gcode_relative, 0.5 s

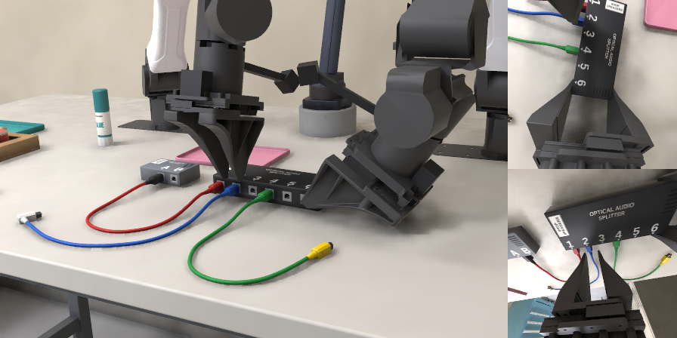R 382 24 41, 22 -2 -97, 9 100 0, 20. L 348 125 17, -6 -57 -82, -100 9 1, 60. Camera 991 379 256, -84 -45 -29, -46 89 -4

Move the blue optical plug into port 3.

T1 G91 G1 X-2.6 Y-4.3 Z-13.3 A-0.4 B0.3 C0.0 S19.9
T2 G91 G1 X0.0 Y-0.1 Z0.0 A0.0 B0.0 C0.0 S49.4
